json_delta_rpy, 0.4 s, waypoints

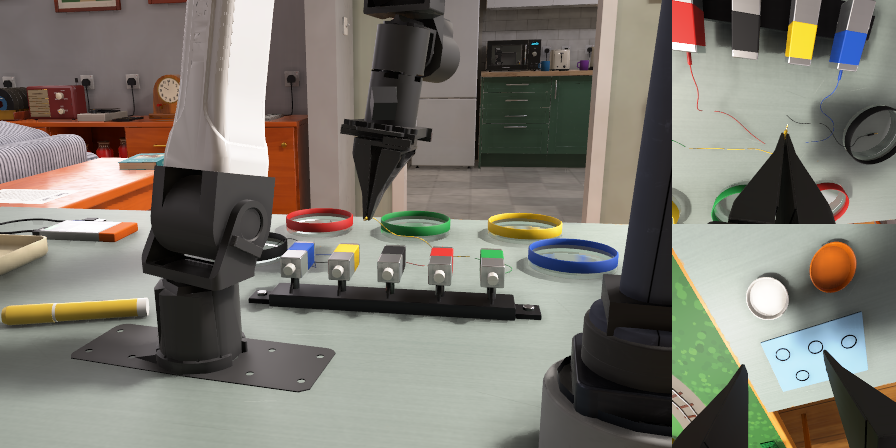R 398 -294 118, 3 0 -100, 1 100 0, 75. L 304 232 65, -8 13 -99, -2 99 14, 1. Camera -338 56 217, 92 31 -24, 31 -95 -2

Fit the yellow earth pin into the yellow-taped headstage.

{"right": {"position": {"x": 0.0, "y": 0.2, "z": -0.1}}, "left": {"position": {"x": -30.5, "y": 5.7, "z": -15.6}, "rotation": {"roll": -1.8, "pitch": -0.3, "yaw": 5.2}, "grip": 0.00}}
